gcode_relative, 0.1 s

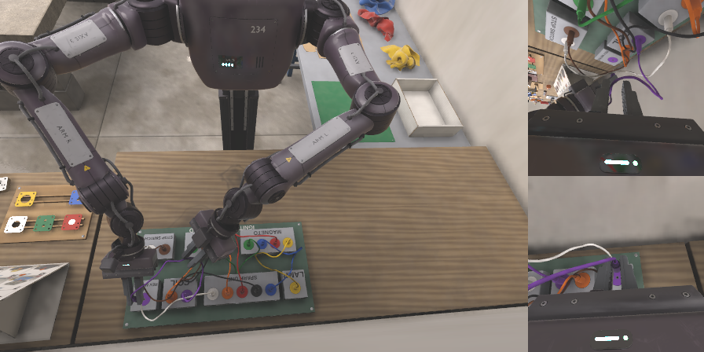R 678 -290 972, 73 -1 -68, -1 -100 0, 11. L 607 -152 1040, 34 -62 -71, 87 49 0, 18. Base. Camera 769 -47 1722, -49 12 -87, 9 99 9

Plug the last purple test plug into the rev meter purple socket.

T1 G91 G1 X-1.4 Y-2.6 Z-2.5 A0.0 B0.0 C0.0 S0.0
